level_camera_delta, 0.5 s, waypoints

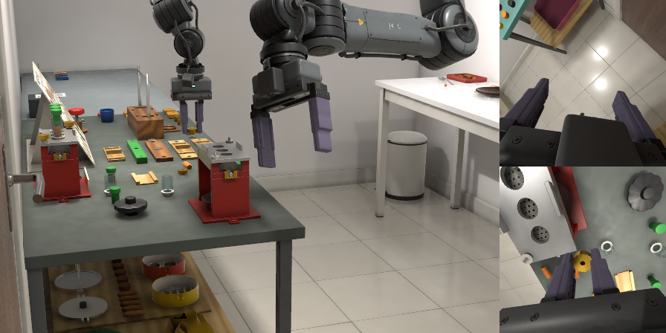R -143 401 1790, 0 100 0, -98 0 -19, 25. L 62 266 1030, 9 88 -46, -72 38 58, 94. Base. Camera 593, 0 27 96, 100 0 0

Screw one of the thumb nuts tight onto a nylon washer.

R538483417500437500476 L500500500 B500500500
